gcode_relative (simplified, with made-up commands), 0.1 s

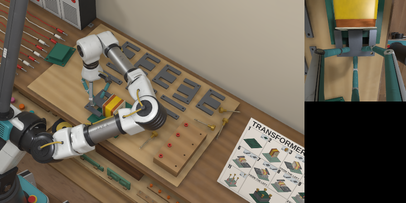R 474 -130 848, -1 -8 -100, -87 49 -2, 31, tips 0 -25 197, 23 14 198, -11 7 196. Base. Camera -334 -905 2343, 51 31 -80, 59 -80 6

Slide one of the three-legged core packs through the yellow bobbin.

G91 G1 X0.5 Y-1.8 Z-0.4 A0.0 B0.0 C0.0 S65.3
M100 (index) -0.3 -1.0 -1.1
M100 (middle) -1.2 -0.2 1.0
